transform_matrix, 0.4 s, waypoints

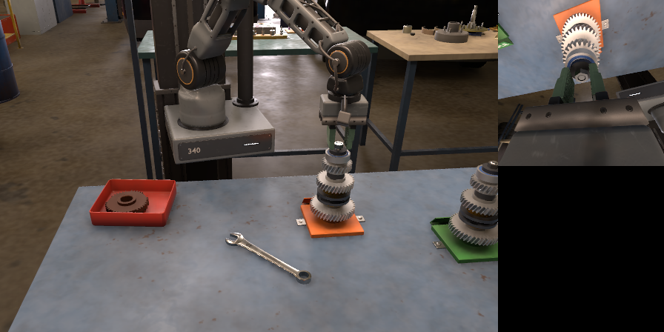R 490 245 221, 0 0 -100, -26 -97 0, 28. Base. Camera 1307 -186 636, -85 23 -47, 26 97 0
matrix: 0.966 -0.259 0.002 0.490 -0.259 -0.966 0.000 0.245 0.001 -0.001 -1.000 0.221; gripper: 0.028
base: 0.000 0.000 0.000

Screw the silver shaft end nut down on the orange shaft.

matrix: 0.966 -0.259 0.003 0.490 -0.259 -0.966 0.000 0.244 0.003 -0.001 -1.000 0.221; gripper: 0.013
